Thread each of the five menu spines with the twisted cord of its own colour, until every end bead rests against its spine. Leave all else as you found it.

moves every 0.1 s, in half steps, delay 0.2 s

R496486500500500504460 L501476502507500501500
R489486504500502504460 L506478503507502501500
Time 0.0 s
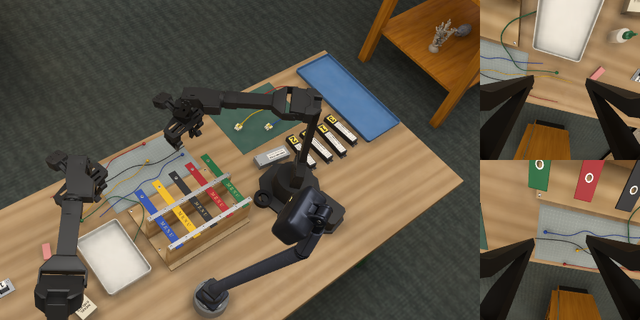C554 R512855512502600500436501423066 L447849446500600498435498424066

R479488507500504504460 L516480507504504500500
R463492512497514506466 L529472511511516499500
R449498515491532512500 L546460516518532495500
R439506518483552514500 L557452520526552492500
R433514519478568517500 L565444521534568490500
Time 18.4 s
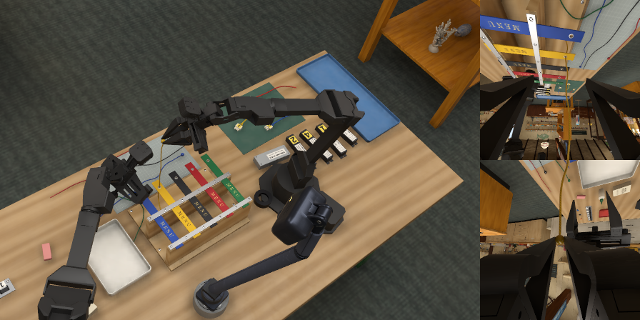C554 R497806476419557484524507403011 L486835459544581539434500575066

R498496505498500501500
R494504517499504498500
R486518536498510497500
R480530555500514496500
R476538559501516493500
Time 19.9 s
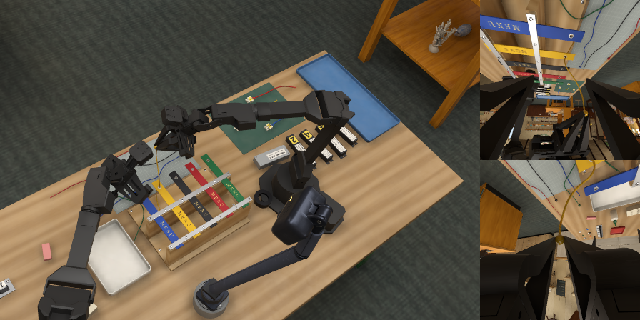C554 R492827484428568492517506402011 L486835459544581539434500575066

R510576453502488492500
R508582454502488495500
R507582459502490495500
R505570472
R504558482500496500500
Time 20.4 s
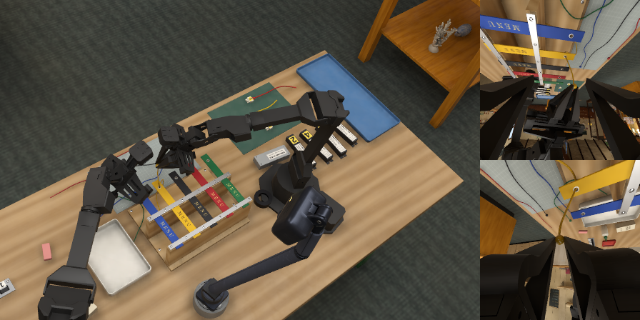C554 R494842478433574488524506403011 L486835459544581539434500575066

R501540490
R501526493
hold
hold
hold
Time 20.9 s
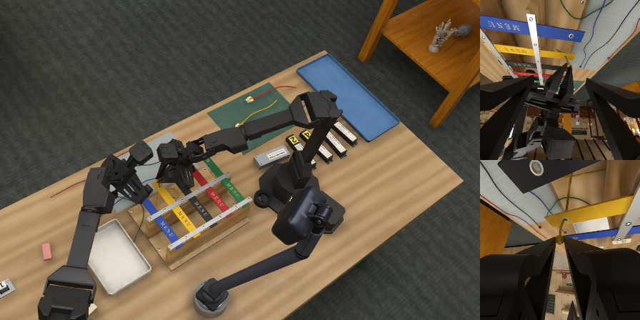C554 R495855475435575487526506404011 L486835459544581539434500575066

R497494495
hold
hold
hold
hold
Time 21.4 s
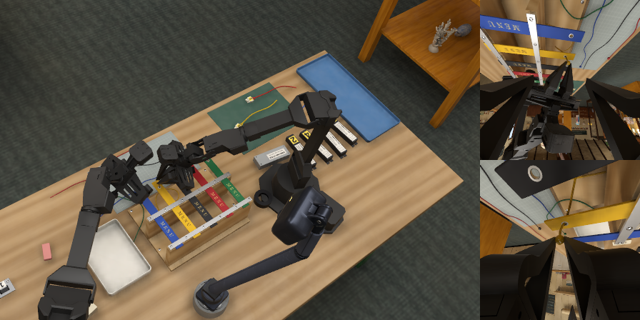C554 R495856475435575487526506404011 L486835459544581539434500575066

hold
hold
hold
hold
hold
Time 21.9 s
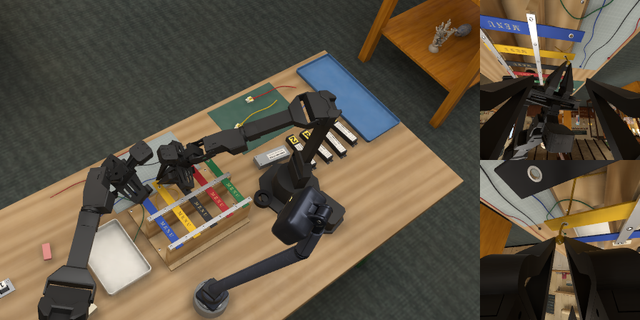C554 R495856475435575487526506404011 L486835459544581539434500575066

hold
hold
R501498493
R503506489
R505512488
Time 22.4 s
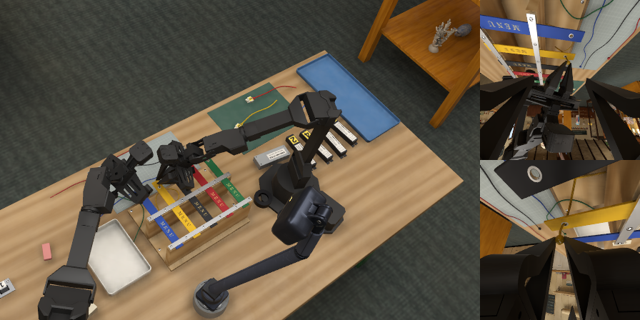C554 R495856475435575487526506404011 L486835459544581539434500575066

R506512485
R505510488
R503506489
R502502492
R501498493499498503514
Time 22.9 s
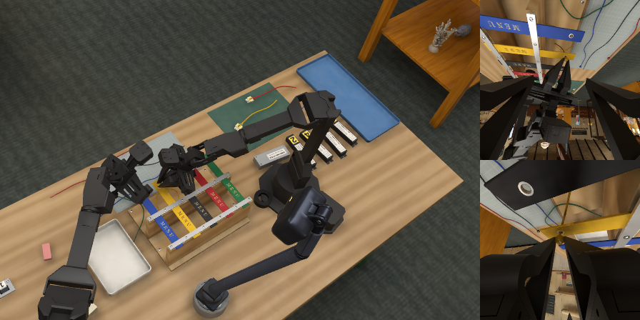C554 R496859474435575487526506404011 L486835459544581539434500575066

hold
R501496493498498501500
hold
hold
hold
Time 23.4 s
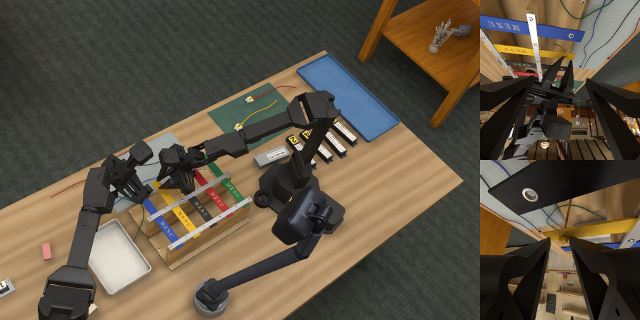C554 R496860475435575488525506403024 L486835459544581539434500575066

R496472497498500505500
R488448511497504506500
R484436529487516505500
R476432548476532502500
R473450566462550494500
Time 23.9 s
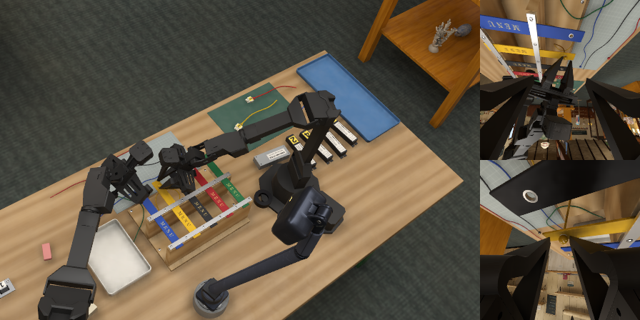C554 R496860475435575487525505403025 L486835459544581539434500575066

R472472573451562486500
R473486575445568483500
R474496572442572482500
R475500569440572483500
R473500566440572483500
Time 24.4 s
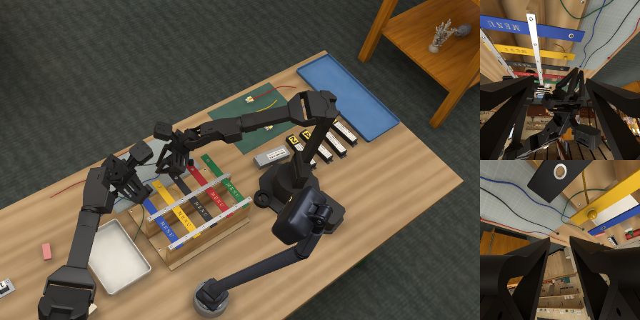C554 R493855487439579489489478403025 L486835459544581539434500575066

R475502565440574483500
R476502564441574481500
R477504561441574481500
R476504559443574480500
R477506557444576481500
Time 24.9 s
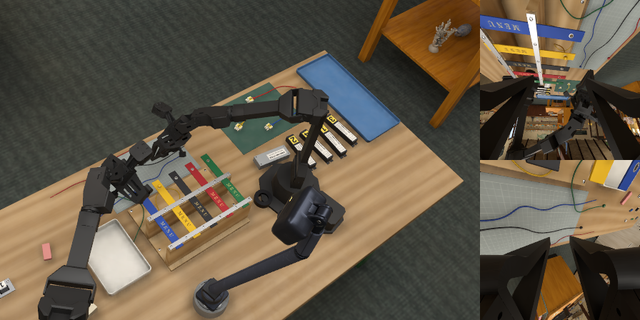C554 R490859498445582486445452432025 L486835459544581539434500575066

R477506557445574480500
R479508556447574479500
R478508558446574478500
R477510561448576477500
R475512562448576477500
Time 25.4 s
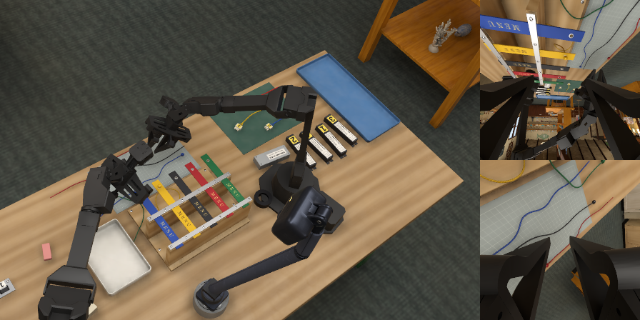C554 R488864509452585480414450496025 L486835459544581539434500575066

R476516564450576476500
R477520566450574476500
R478524567452572476500
R476526567455568477500
R475526562464560481500
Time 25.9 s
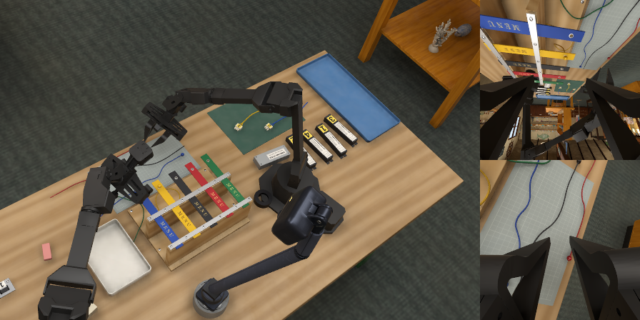C554 R485870519457586474417474550025 L486835459544581539434500575066

R477524557472548486500
R478520547483532494500
R479512537491520500500
R482502526
hold
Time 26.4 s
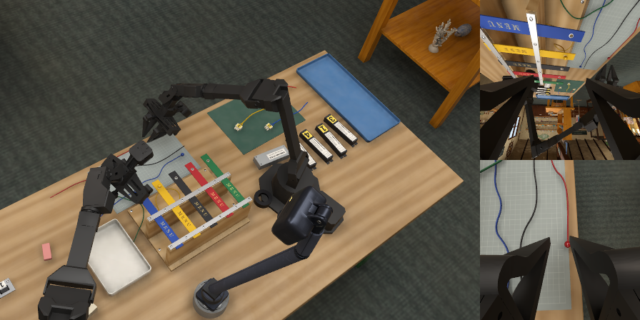C554 R483880530459586468442502581025 L486835459544581539434500575066

hold
hold
R488496511
R489510513
R490522515
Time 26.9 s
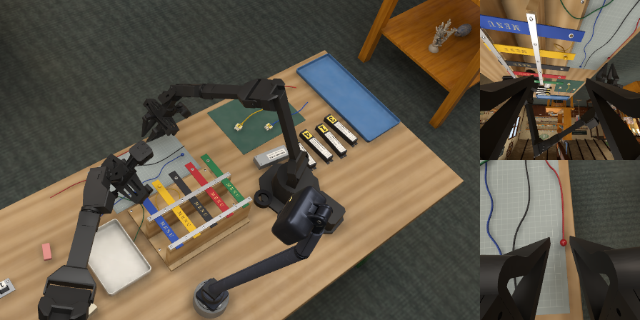C554 R482881531459585468444503583025 L486835459544581539434500575066

R493526516
R496524514
R497520511
R498510508
R498504508
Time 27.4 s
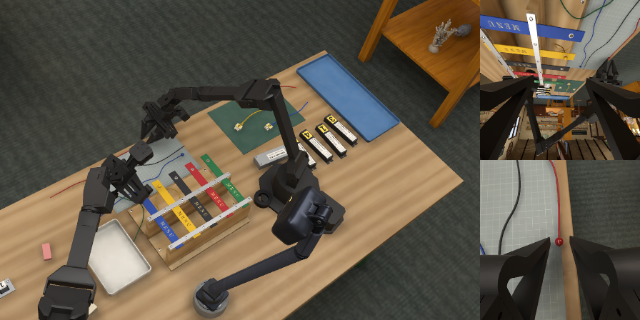C554 R481887533458585469444502583025 L486835459544581539434500575066

hold
hold
hold
R498492508501502502497
hold
hold
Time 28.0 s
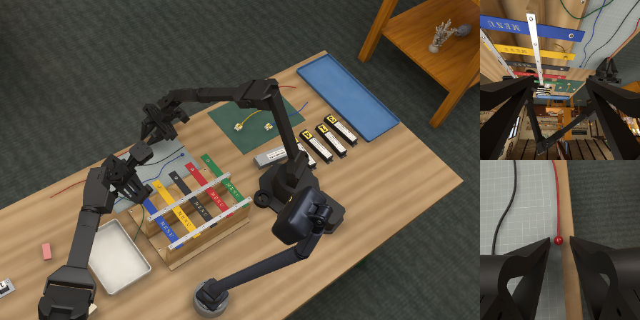C554 R481889533457585469444503583025 L486835459544581539434500575066

R498492508502502503497
hold
R496492509502502503497
hold
R495492512504502503497
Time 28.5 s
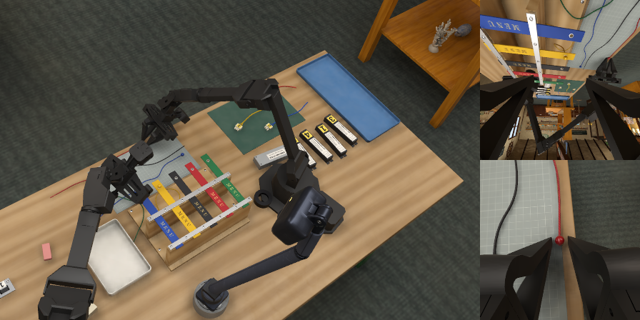C554 R481889532458585468444503583020 L486835459544581539434500575066

hold
R493492513504502503497
hold
R493492513505502504497
hold
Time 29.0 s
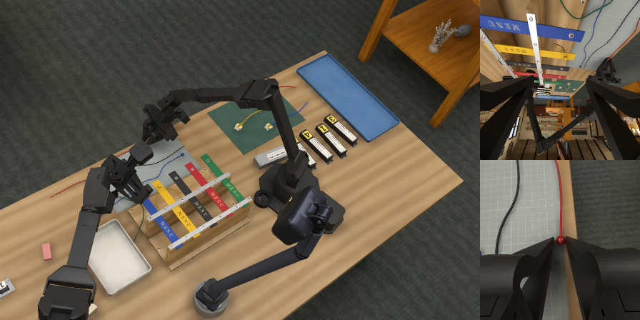C554 R482889532458585468444504583014 L486835459544581539434500575066

R493492516505502504497
hold
hold
hold
R493492513504502503497
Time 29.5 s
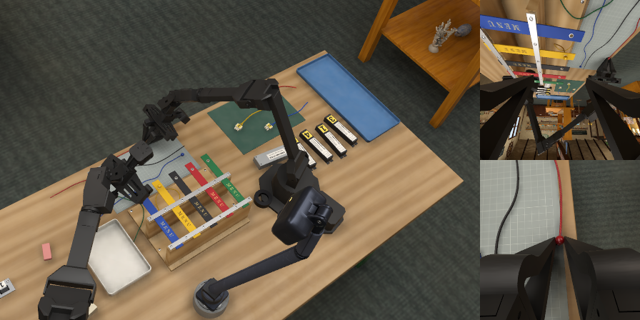C554 R482889532458585468444504583011 L486835459544581539434500575066

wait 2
R487462505504500507500
R480432497503496510500
R485402490511486515500
R488372484517476522500
R495350480532462532500
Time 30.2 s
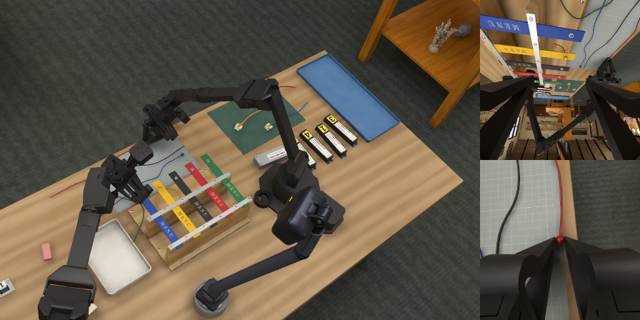C554 R482888532459585467444504583010 L486835459544581539434500575066

R501340477543450540500
R511336475554442543500
R519336473558440546500
R525340472562438545500
R529348470564438544500
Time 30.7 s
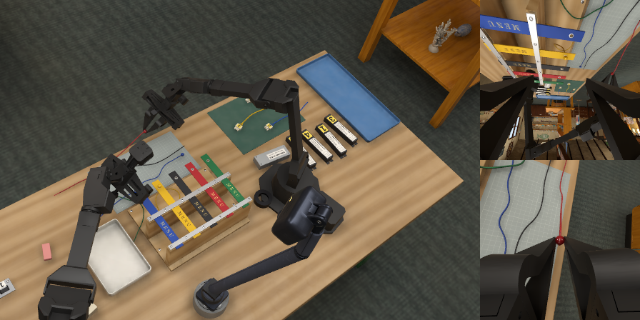C554 R483865529451583474425474560010 L486835459544581539434500575066

R532354471567438542500
R532360471569440541500
R533362470571440540500
R532362468574442538500
R534364467576442537500
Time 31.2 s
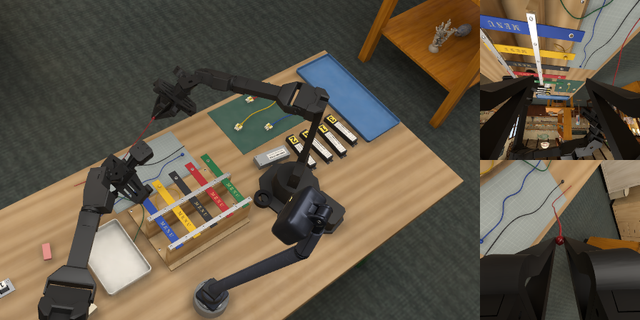C554 R488840524439578485421439506010 L486835459544581539434500575066

R533364465579444538500
R536358466581446537500
R538352465582448539500
R544350464584450535500
R547348462583452534500
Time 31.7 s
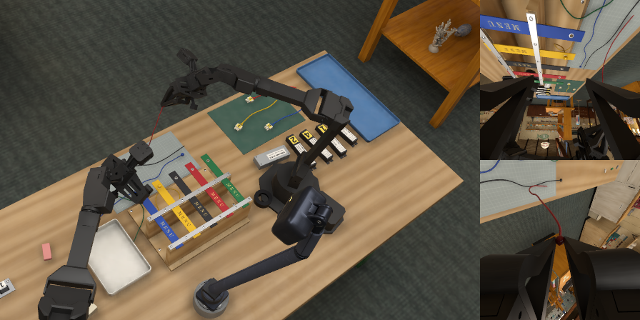C554 R495818519426567496445437445010 L486835459544581539434500575066

R551344460585454533500
R555340455584456531500
R559340451581460530500
R564340446576462529500
R566348442565466525500
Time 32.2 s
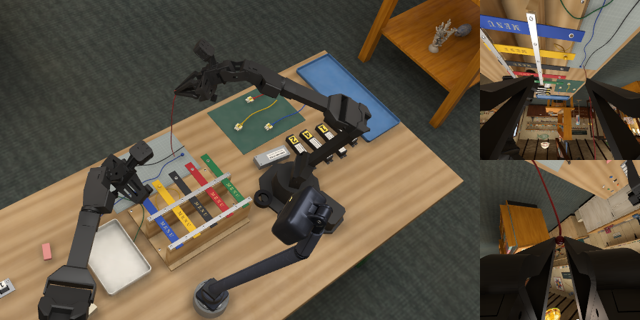C554 R503794512416554504479474406010 L486835459544581539434500575066

R568358441551470522500
R566376442533476518500
R563392444517480514500
R555412451508482509500
R549428456502484508500
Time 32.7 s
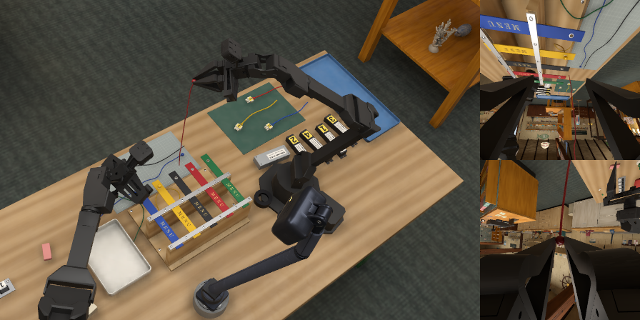C554 R514771501410542503501509400010 L486835459544581539434500575066

R540446466501486506500
R533460472
R521478481
R512492489500496504500
R509500495
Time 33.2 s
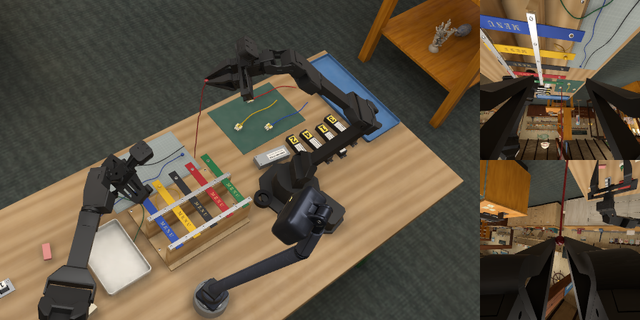C554 R521763494409542496510511401010 L486835459544581539434500575066

R504508500
R505510502
R506508503
R507506505
R505502504
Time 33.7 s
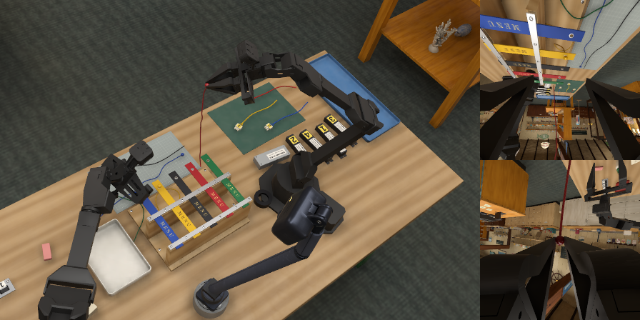C554 R521765493409542494511511401010 L486835459544581539434500575066

hold
R505492504
hold
hold
hold
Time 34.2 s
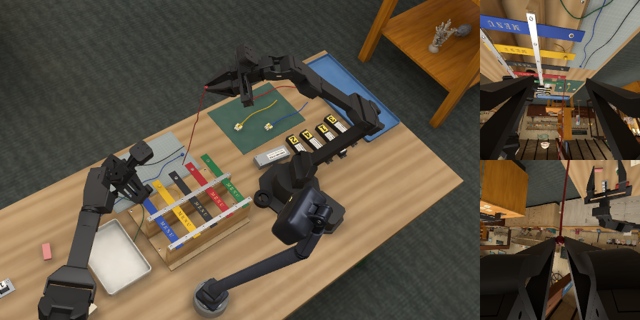C554 R521767493409542494511511401010 L486835459544581539434500575066

hold
hold
hold
hold
hold
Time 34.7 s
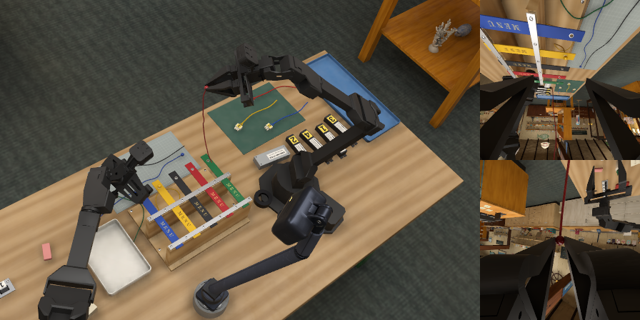C554 R521767493409542494511511401010 L486835459544581539434500575066

hold
hold
hold
hold
hold
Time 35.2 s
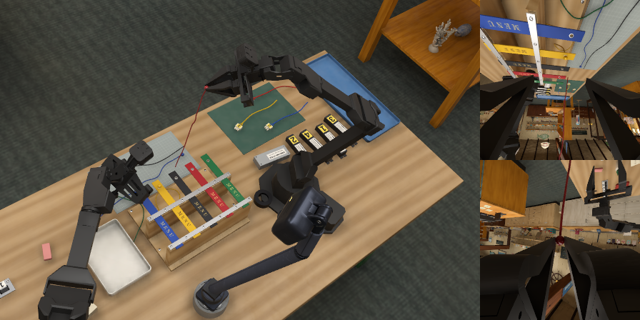C554 R521767493409542494511511401010 L486835459544581539434500575066

hold
hold
hold
hold
hold
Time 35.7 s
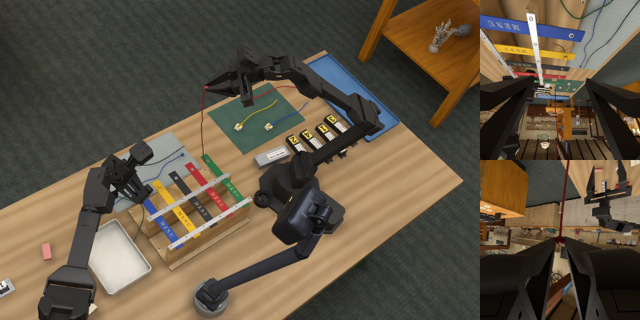C554 R521767493409542494511511401010 L486835459544581539434500575066

hold
hold
hold
hold
hold
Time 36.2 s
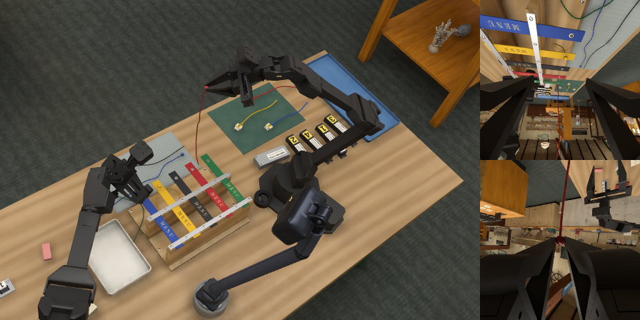C554 R521767493409542494511511401010 L486835459544581539434500575066

hold
hold
hold
hold
hold
